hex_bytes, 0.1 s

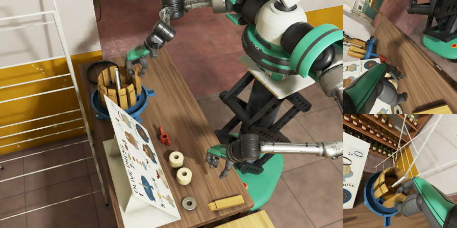R -113 805 935, 1 100 -1, -99 1 15, 10, tips 15 34 124, 24 59 126, 6 60 125, -10 42 56, -22 42 51. L 184 942 593, -18 95 -25, 38 -17 -91, 38, tips 15 -20 124, 24 -74 126, 6 -74 125, -10 -40 66, -21 -39 59. Base. Camera 1018, 2 74 67, 100 -2 0

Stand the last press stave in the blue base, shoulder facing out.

83A806823800800800FFF8008008008008008008008008008008008008008008008538FF8638768B7855996800800800800800800800800800800800800800800800800800800
